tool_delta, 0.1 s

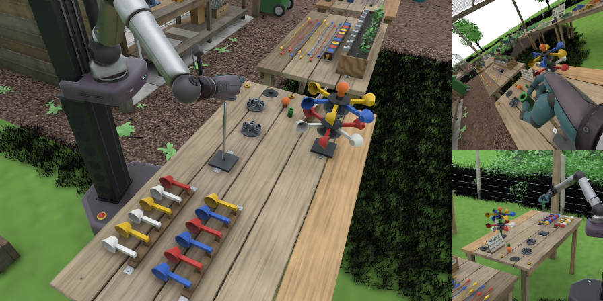R 15 491 903, -1 44 90, 100 0 2, 9, tips 18 29 107, 19 62 109, 6 45 65, -10 41 58, -21 41 52. Base. Camera 827, 1 66 75, 100 -2 0

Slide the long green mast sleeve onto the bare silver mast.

R489494470484512507491t500502498i501495498m500500500r500500500l501500500 B500500500
